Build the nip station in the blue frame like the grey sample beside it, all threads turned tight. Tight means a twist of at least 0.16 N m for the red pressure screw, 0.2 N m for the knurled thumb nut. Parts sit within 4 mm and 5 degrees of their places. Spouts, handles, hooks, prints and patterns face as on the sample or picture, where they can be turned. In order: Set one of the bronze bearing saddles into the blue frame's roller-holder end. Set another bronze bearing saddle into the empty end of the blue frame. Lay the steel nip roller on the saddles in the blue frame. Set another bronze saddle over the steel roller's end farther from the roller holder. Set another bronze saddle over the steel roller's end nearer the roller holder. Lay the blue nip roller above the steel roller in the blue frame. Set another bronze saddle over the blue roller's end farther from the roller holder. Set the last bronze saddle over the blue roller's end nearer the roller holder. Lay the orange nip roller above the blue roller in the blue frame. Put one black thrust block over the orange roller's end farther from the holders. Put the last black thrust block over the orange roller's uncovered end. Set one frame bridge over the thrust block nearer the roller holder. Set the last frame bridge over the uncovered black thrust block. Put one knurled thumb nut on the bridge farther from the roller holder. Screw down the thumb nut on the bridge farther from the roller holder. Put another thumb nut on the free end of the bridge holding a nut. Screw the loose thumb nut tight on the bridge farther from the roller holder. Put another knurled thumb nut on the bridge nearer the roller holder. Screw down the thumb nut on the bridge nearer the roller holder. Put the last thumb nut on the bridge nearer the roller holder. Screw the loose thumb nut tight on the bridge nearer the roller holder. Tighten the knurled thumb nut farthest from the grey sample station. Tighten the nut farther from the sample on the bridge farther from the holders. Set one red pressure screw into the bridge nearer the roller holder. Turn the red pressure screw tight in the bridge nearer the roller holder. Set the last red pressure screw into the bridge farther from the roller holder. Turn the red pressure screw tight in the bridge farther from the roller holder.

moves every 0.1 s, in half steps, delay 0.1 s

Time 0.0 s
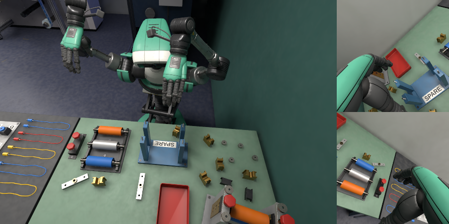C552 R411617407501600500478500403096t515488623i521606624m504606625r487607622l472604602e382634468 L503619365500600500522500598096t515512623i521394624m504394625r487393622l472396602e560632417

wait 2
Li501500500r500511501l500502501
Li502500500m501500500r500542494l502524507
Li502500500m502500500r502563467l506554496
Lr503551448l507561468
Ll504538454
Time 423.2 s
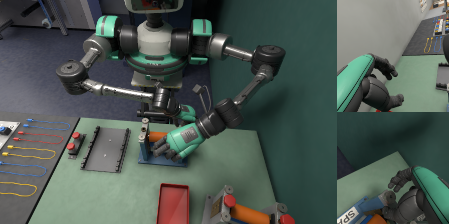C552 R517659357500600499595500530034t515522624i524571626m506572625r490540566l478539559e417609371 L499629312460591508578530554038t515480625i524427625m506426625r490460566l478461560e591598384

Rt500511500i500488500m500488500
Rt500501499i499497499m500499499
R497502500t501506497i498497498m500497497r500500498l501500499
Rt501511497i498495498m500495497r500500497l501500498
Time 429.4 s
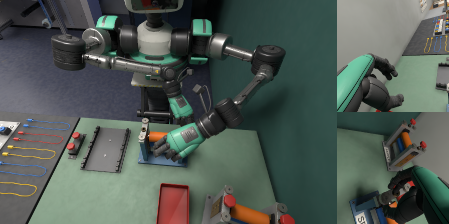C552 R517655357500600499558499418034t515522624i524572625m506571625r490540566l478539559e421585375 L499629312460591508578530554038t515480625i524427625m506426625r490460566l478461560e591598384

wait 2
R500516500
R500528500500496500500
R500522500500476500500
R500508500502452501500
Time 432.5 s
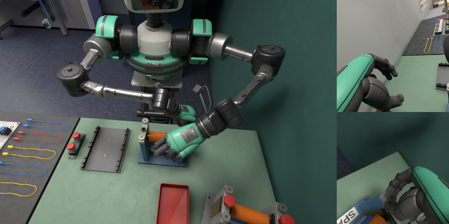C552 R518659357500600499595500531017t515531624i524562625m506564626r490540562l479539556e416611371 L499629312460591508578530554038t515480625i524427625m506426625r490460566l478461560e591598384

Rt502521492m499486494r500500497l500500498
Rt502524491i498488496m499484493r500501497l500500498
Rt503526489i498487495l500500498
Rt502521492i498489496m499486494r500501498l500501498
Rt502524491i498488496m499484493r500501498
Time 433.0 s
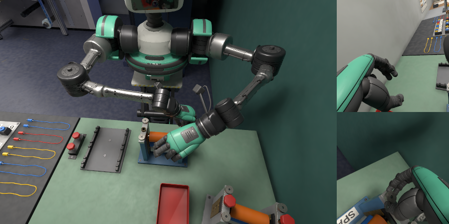C552 R518659357500600500595500531017t515531624i524562625m506564626r490541558l479540552e416611371 L499629312460591508578530554038t515480625i524427625m506426625r490460566l478461560e591598384

R498500499500502500500t503528489i498487495m499483492l500501499
R498500499500508500500t503525490i498488496m500484493r499501499l500501499
R498498499500516500500t503527489i497487495m499483492r499501499
R497498500499524502500t503529488i497486495m499482492
R498500499499530502500r500501499l500501500
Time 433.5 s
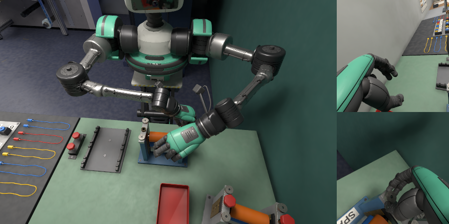C552 R518659357500600500597500525017t515531624i524562625m506564626r490542556l478541551e415611371 L499629312460591508578530554038t515480625i524427625m506426625r490460566l478461560e591598384

R498500499498532499500
R498498499498532499500t506529488
R498498496500532500500
R500500494500534500500t509529488m500482491
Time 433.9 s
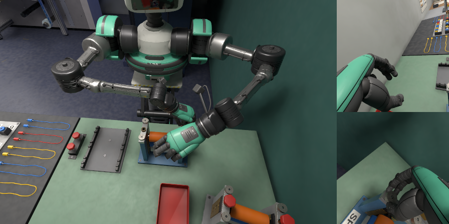C552 R518659358500600499600500503016t511532623i524561625m505564626r490543556l478542551e412607372 L499629312460591508578530554038t515480625i524427625m506426625r490460566l478461560e591598384

R498500493500534500500
R498498493498532499500t512529488
R498498493497524500500
R498498493499516502500t515529488m498481491
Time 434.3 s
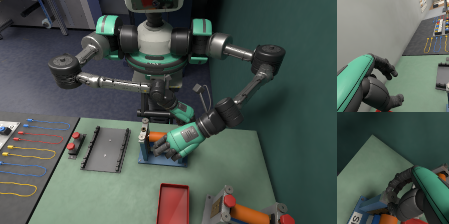C552 R518659358501600500598499480015t508532623i525560625m507564626r490543556l478542551e411603373 L499629313460591508578530554038t515480625i524427625m506426625r490460566l478461560e591598384

R500500497500498500500
Rt517530487i496487495m499480491
R498500496500500500500
Rt518530487
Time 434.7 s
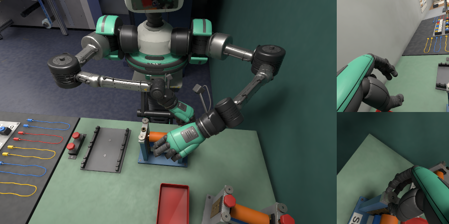C552 R518659358501600499598499479015t507532623i525559624m505564626r490543556l478542551e411603373 L499629312460591508578530554038t515480625i524427625m506426625r490460566l478461560e591598384

hold
hold
R499500502500514500500t517531486i497485494m497482491
R499500502500528500500
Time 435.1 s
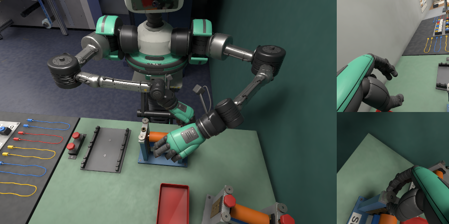C552 R518659358501600499598499478016t510531623i524562625m508563626r490543556l478542551e411603373 L499629312460591508578530554038t515480625i524427625m506426625r490460566l478461560e591598384

R500500503500524500500
hold
Rt518530486i497483493m500484493
R500500506
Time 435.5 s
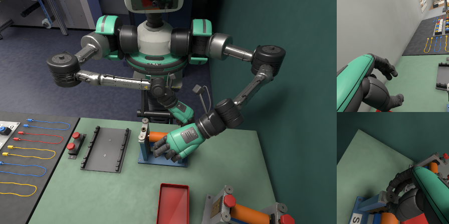C552 R518659357501600499594499465015t511532623i524563625m505561624r490543556l478542551e411601373 L499629312460591508578530554038t515480625i524427625m506426625r490460566l478461560e591598384

Ri496481493m500489495
R501500508500512500500
R502500507500528500500
R502500507500524500500i496479492m501491496
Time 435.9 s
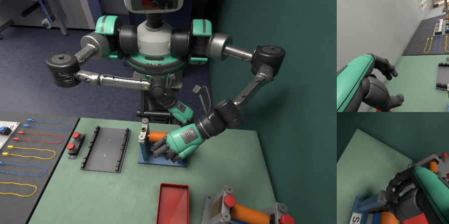C552 R517659357501600499592499462014t513532623i524564626m505558624r490543556l478542551e411601373 L499629312460591508578530554038t515480625i524427625m506426625r490460566l478461560e591598384

hold
hold
hold
R500498503500500500500
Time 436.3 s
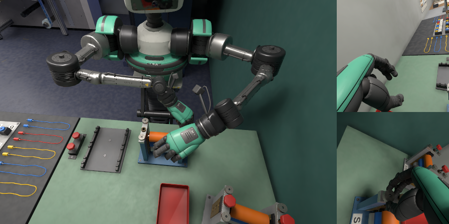C552 R517659357501600499588498453014t513533623i525565626m506558624r490543556l478542551e411600373 L499629312460591508578530554038t515480625i524427625m506426625r490460566l478461560e591598384

hold
Rt516529486i496478491
hold
R499500502500500500500
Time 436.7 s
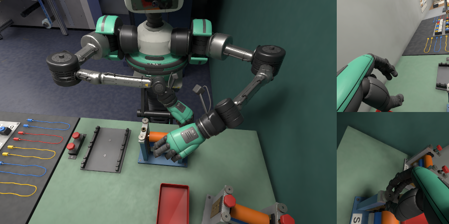C552 R517659357501600499589498454013t513533623i525565626m506558624r490543556l478542551e411600373 L499629312460591508578530554038t515480625i524427625m506426625r490460566l478461560e591598384

Rt516529486i494477490
hold
Rm500493497
R503498505t513528487i498477491m500497499
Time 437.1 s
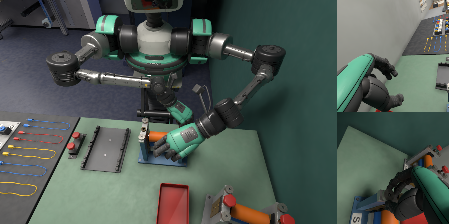C552 R517659356501600499589498454012t516533623i522565625m506555623r490543556l478542551e411601373 L499629312460591508578530554038t515480625i524427625m506426625r490460566l478461560e591598384

Rm500502501
Rt511526489i500479492m500503502
Rt505513496i500489497m500501501
Rt500499500i499500500m500499499
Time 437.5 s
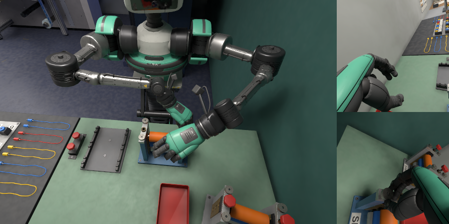C552 R516659356501600499589498454010t518534623i522565625m506553622r490543556l478542551e411601373 L499629312460591508578530554038t515480625i524427625m506426625r490460566l478461560e591598384

Rt500499500i499501500m500499499
Rt501499500i499502500m500501499
Rt502499500i500502500
Rt502498500i499503500m500503500
Rt501490500i501508500m501516502r500499502l500500502
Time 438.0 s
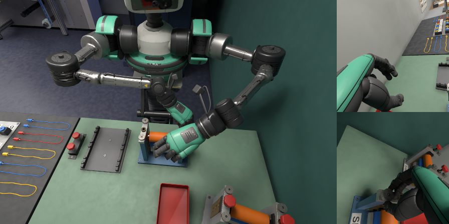C552 R517659356501600499588498453015t516531623i521568626m506554622r490543556l478542551e411600373 L499629312460591508578530554038t515480625i524427625m506426625r490460566l478461560e591598384

Rt499488501i502507500m501520503r500498506l501498505
Ri503503500m501522503r500499505l501496505
Rt498497501i502499500m500508502r500499503l501498505
Rm500500501r500498503l500500503
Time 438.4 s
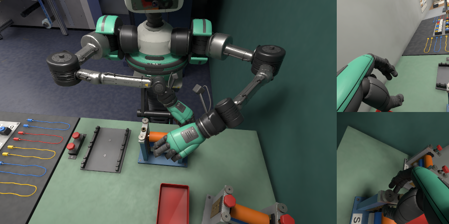C552 R517659357501600499589498454040t516520624i523575626m507574625r490541561l478540555e411600373 L499629312460591508578530554038t515480625i524427625m506426625r490460566l478461560e591598384

Rr500498503l500500503
R502498504r500499503
R503498508502502501500
R503496508502504501500r500501501
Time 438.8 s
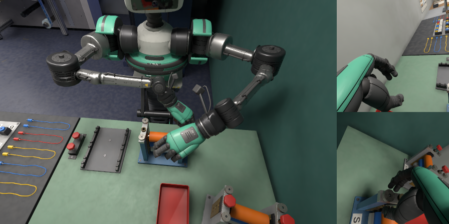C552 R517659357501600499589498454039t515520625i523574626m507574626r490539564l478539559e411600373 L499629312460591508578530554038t515480625i524427625m506426625r490460566l478461560e591598384

R502494504r500501501
R500484500r500501501
R500472500
R500470500r500500501
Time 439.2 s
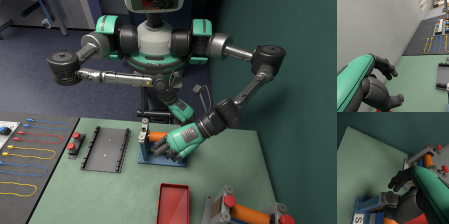C552 R518657358501600500588499452039t515520625i523574626m507574626r490540565l478539559e412599373 L499629312460591508578530554038t515480625i524427625m506426625r490460566l478461560e591598384

R500474500
R500482500
hold
R500498500
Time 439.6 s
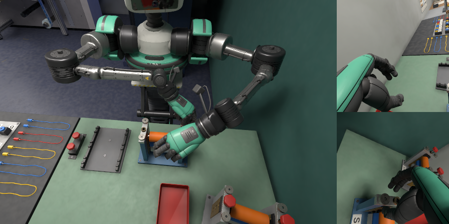C552 R518652358501600500588499452039t515520625i523574626m507574626r490540566l478539559e412597373 L499629312460591508578530554038t515480625i524427625m506426625r490460566l478461560e591598384

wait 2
Rt500499500i500502500m500498499
Rt500492501i499511501m499487492
Rt500480501i496522501m498475477
Rt500473499i494523499m499473459
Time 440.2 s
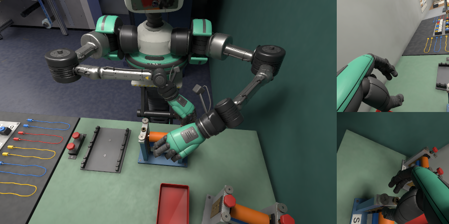C552 R518652358501600500588499452042t515516625i523580627m506565621r490540566l478539559e412597373 L499629312460591508578530554038t515480625i524427625m506426625r490460566l478461560e591598384

Rt500476498i494521497m502483462
Ri495512497
Rm500500489
hold
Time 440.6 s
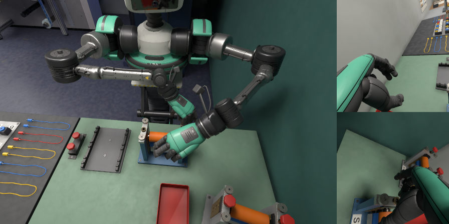C552 R518652358501600500588499452070t515489623i516606624m506543579r490540566l478539559e412597373 L499629312460591508578530554038t515480625i524427625m506426625r490460566l478461560e591598384

Rt500503501i500499500m500501497
R490498499499500502500t500510501i500494502
R476496498497498500500t500515501i500489502
R456494496496498502500t500513500i500485501
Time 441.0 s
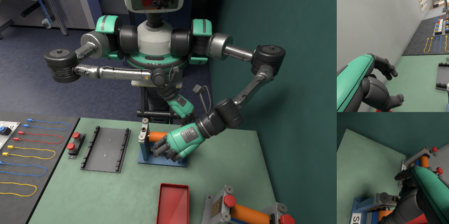C552 R516652358500600499588499452063t515495625i515603625m506544575r490540566l478539559e411597373 L499629312460591508578530554038t515480625i524427625m506426625r490460566l478461560e591598384

R434494493495496503500t500510500i500488500e444494523
R413496491493494505500t500511500i500491500e426496534
R397498491493494505500t500508500i500491500e413500546
R390500492493494505500t500506500i500496500e406510556
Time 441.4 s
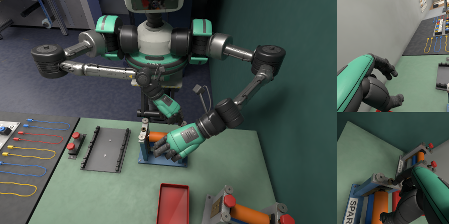C552 R501651356498600494589499455040t515510625i515587626m506544575r490540566l478539559e399596378 L499629312460591508578530554038t515480625i524427625m506426625r490460566l478461560e591598384

R389502491493492505500t500502500i500497500e410514565
R389508491495492503500t500503500i500497500m500500499e412518575
R390512492496492502500t501511499i501488499m500500497r500501498l501500499e419520581
R390516495497492503500t500501500i500498500m500499500r500501500l501500500
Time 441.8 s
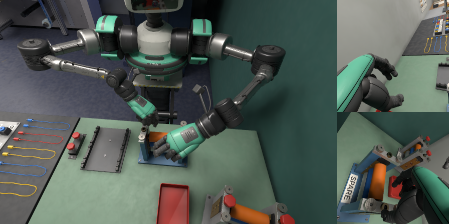C552 R476652354497599488592498460033t515514624i515581626m506544574r490540566l478539559e379599393 L499629312460591508578530554038t515480625i524427625m506426625r490460566l478461560e591598384

R390520495497492503500t500497500m500500501r500500501
R392524494500492503500r500500501l500500501
R392526494502490501500
R393530495502490501500
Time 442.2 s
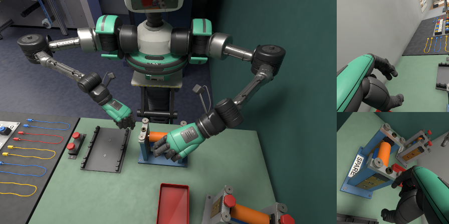C552 R453657353496599487594499466033t515514624i515580626m506544574r490540566l479539559e365605412 L499629312460591508578530554038t515480625i524427625m506426625r490460566l478461560e591598384

R395534496502490501500
R395536496502490501500
R395538496504490501500
R396540498506490500500
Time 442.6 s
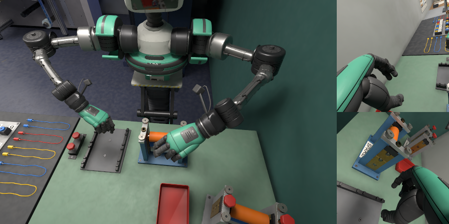C552 R429664352497599487596499472033t515513624i515580626m506544574r490541566l479539560e359610428 L499629312460591508578530554038t515480625i524427625m506426625r490460566l478461560e591598384

R398542499506490500500
R399546497506490500500
R401548499507488501500
R402550500507488501500
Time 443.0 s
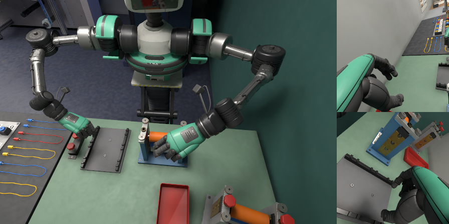C552 R407674352499600492598499480033t515513624i515580626m506544574r490541566l479539560e358611434 L499629312460591508578530554038t515480625i524427625m506426625r490460566l478461560e591598384

R402552500507490501500
R412550501507490501500
R425544501507490501500
R442534500507494501500e502498476
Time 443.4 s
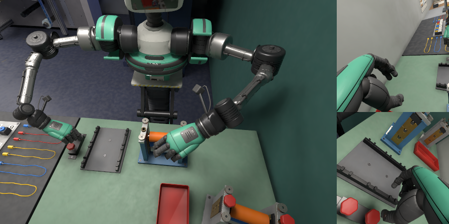C552 R387685352500600497599500488033t515513624i515580626m506544574r490541566l479539560e359613432 L499629312460591508578530554038t515480625i524427625m506426625r490460566l478461560e591598384

R457526500504496501500
R474512499502496501500
R490506502502498501500
hold
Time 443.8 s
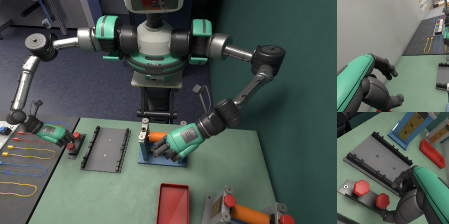C552 R379690352500600500600500491033t515513624i515580626m506544574r490541566l479539560e359613428 L499629312460591508578530554038t515480625i524427625m506426625r490460566l478461560e591598384

hold
R501500498
R503510497
R503522497
R503534497
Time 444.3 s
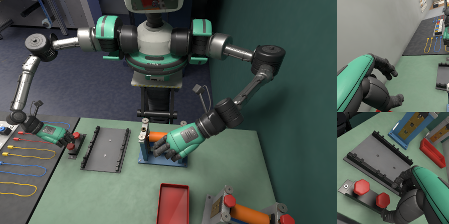C552 R379691352500600500600500491033t515513624i515580626m506544574r490541566l479539560e360614427 L499629312460591508578530554038t515480625i524427625m506426625r490460566l478461560e591598384

R503540497t500504500i500497500
R503538500t500506500i500496500m500500499
R503528500t500503500i500498500m500499500
R500514500t500504500i500496500
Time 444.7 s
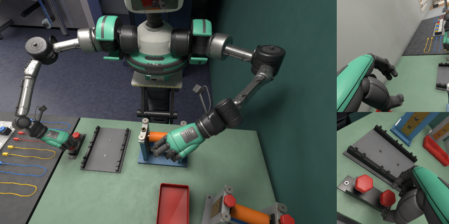C552 R379699352500600500600500491029t515516624i515578626m506544574r490541566l479539560e360616424 L499629312460591508578530554038t515480625i524427625m506426625r490460566l478461560e591598384

Rt500499500i499500500
hold
Rt500502500i500496500m500501500
Rt500508500i500494500
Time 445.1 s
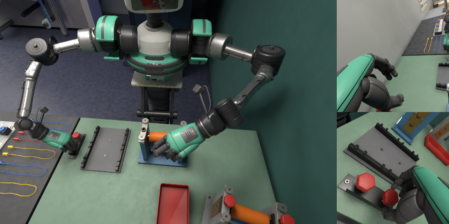C552 R379701352500600500600500490027t515517624i515576626m506543574r490541566l479539560e361616423 L499629312460591508578530554038t515480625i524427625m506426625r490460566l478461560e591598384

Rt500511500i500493500
Rt500505500i500493500
Rt500499500i500497500
Rt500503499i501492498m500500499r500500499l500500499
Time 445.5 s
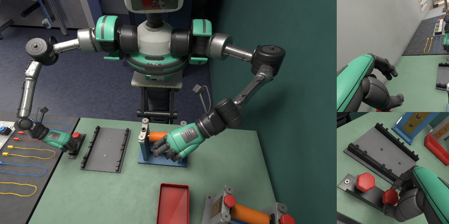C552 R379701351500600500600500490018t515524625i515571626m506544574r490541566l479539560e361616423 L499629312460591508578530554038t515480625i524427625m506426625r490460566l478461560e591598384

Rt501510498i502490497m500500497r500500497l500500497
Rt501513497i501489497l501500497
Rm500500497r500500497
Rt501513497i501489498m500500497r500500497l501501497
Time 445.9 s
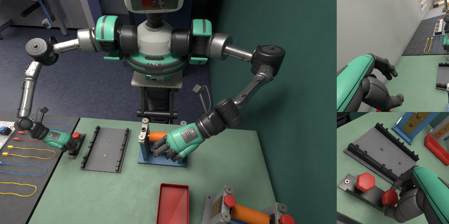C552 R379701352500600500600500490017t515524624i515569625m506544572r490540563l479539557e361616423 L499629312460591508578530554038t515480625i524427625m506426625r490460566l478461560e591598384

Rm500500497
Rm500500497r500500497
Rm500500497r500500497l500500498
R500498500
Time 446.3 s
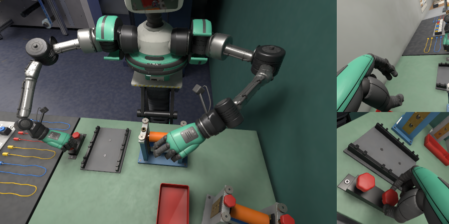C552 R379701352500600500600500490017t515525624i515569626m506544568r490540560l479540554e361616423 L499629312460591508578530554038t515480625i524427625m506426625r490460566l478461560e591598384

R500488500t501511498i501488497m500500497r500501497l500500498
R500474500
R500462500
R503454500m500501498r499501499l500501499
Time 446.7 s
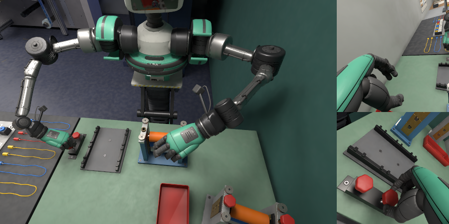C552 R379697352500600500600500490017t515524624i515569626m506544565r491541557l479540552e360616424 L499629312460591508578530554038t515480625i524427625m506426625r490460566l478461560e591598384

R513454500500496500500
R524458500500494500500
R531462501500490500500t501512497r500501499l500501499
R537462500500488500500
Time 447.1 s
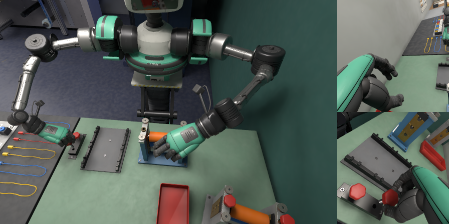C552 R383688351500600500600500494018t515524624i515569625m506545563r490542557l478541551e360614427 L499629312460591508578530554038t515480625i524427625m506426625r490460566l478461560e591598384

R548452499503486500500
R559440498501482498500
R569432499500476500500
R578426499500474500500
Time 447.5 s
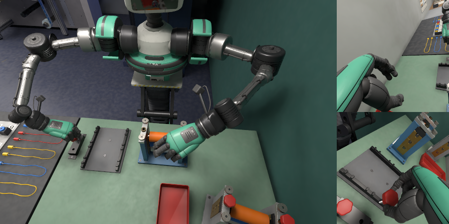C552 R394676351500600500600500506018t515524624i515569625m506545563r490543556l478542550e360612426 L499629312460591508578530554038t515480625i524427625m506426625r490460566l478461560e591598384

R582426500500474500500e509480465
R582428500501474498500e513476461
R585432499501474498500
R589436501501472498500
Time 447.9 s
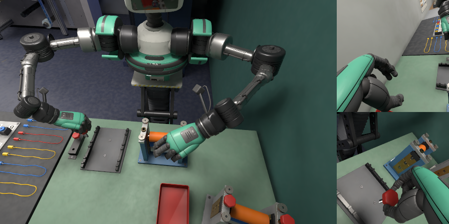C552 R412661351499600500596501526018t515524624i515569625m506545563r490543556l478542550e362608419 L499629312460591508578530554038t515480625i524427625m506426625r490460566l478461560e591598384

R592442500500472500500
R596448499500470500500
R601454500501468498500e545474430 Le500500500
R603462500501468498500e553474427
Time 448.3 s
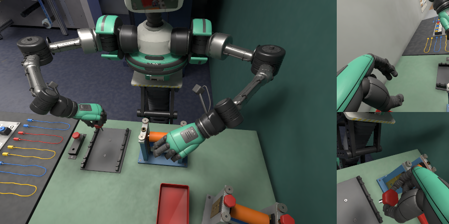C552 R430650351499600500590501545018t515524624i515569625m506545563r490543556l478542550e368604407 L499629312460591508578530554038t515480625i524427625m506426625r490460566l478461560e591598384

R605472501500466500500e560480428
R605482501500466500500e566486430
R605488501500468500500e576490431
R601492500498468499500e580488437
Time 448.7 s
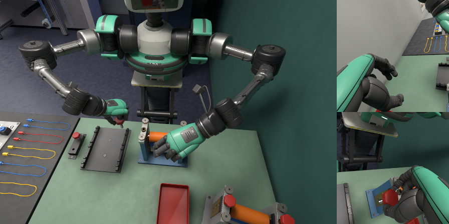C552 R455643351499600500573501568018t515524624i515569625m506545563r490543556l478542550e381600391 L499629312460591508578530554038t515480624i524427625m506426625r490460566l478461560e591598384

R584498501498474499500
R565500501498480499500
R544504501501486498500
R526510501501490498500t500512497i502488497
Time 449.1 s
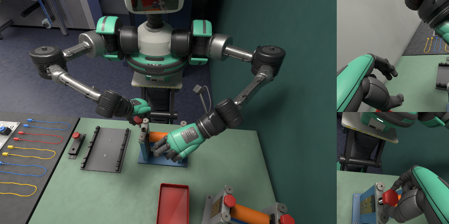C552 R472643351499600500559501580018t515524624i515569625m506545563r490543556l478542550e396598380 L499629312460591508578530554038t515480625i524427625m506426625r490460566l478461560e591598384

R513506500
R503502500
hold
hold
